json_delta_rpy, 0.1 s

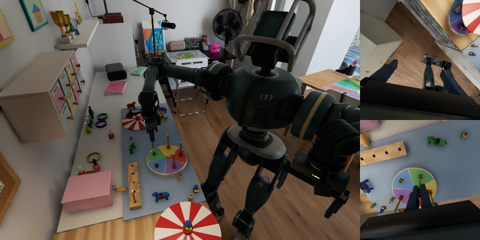R 392 -302 141, 0 0 -100, -50 -87 0, 7. L 344 303 268, 0 0 -100, 0 -100 0, 110. Base. Camera 795 296 744, -57 -58 -58, -71 70 -1

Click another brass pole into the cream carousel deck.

{"right": {"position": {"x": -0.9, "y": 0.1, "z": -5.1}, "grip": 0.00}}
